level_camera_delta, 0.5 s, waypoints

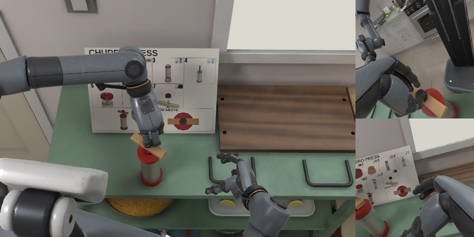R 110 1022 493, -70 65 29, 39 1 92, 88, tips 17 -5 123, 28 99 125, 6 99 125, -13 40 66. L -83 972 583, -1 100 1, -46 -1 89, 20, tips 17 -29 123, 25 -66 124, 6 -67 124, -13 -40 62. Base. Camera 1223, 0 84 55, 100 0 0

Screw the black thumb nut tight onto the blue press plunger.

R500500500500500500501t500500500m500500500r500500499 L498500499500396499504t500503501i500498501m500499500r500500504 B500500500
